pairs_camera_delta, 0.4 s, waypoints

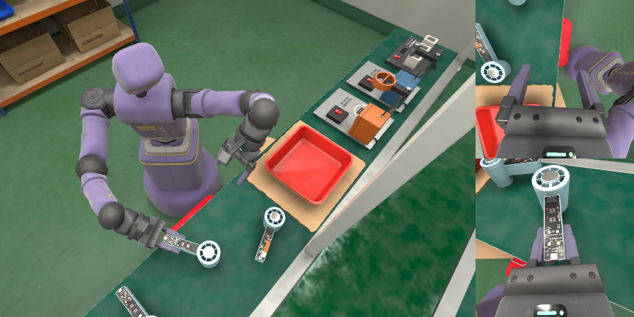R -156 222 704, 87 45 20, -30 81 -51, 24. L -18 27 671, -42 68 60, -70 -66 27, 68. Camera 778, 2 -53 -85

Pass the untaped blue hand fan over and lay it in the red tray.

R: position x=+19 y=-98 z=-4 rotation rx=+0.5 ry=-13.1 rz=-10.9 grip=-23 | L: position x=+0 y=+0 z=+0
